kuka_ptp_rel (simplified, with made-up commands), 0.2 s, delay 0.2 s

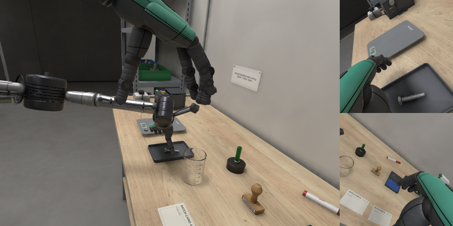R joints 105 19 -71 90 -114 99 -115, 511 7 349, 0 0 -100, 100 0 0, 96, tips 15 -12 123, 21 106 124, 4 106 125, -13 107 122, -28 104 102. L joints 74 28 -73 50 31 -89 113, 656 363 45, 19 5 -98, -4 -100 -5, 96, tips 15 27 114, 21 -123 113, 4 -123 115, -13 -124 111, -28 -117 92. Torso joints 324. Camera 426 -265 432, 32 87 -37, 94 -32 6

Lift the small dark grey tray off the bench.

R: PTP_REL {A1 -0.08, A2 0.14, A3 0.01, A4 -0.05, A5 0.00, A6 -0.12, A7 -0.14}
L: PTP_REL {A1 -0.69, A2 -1.32, A3 -0.04, A4 -2.47, A5 -0.48, A6 1.63, A7 0.10}
L: SET_thumb({thumb_x 0.0, thumb_y -0.8, thumb_z 0.7})
L: SET_index({index_x 0.0, index_y 1.2, index_z 0.9})
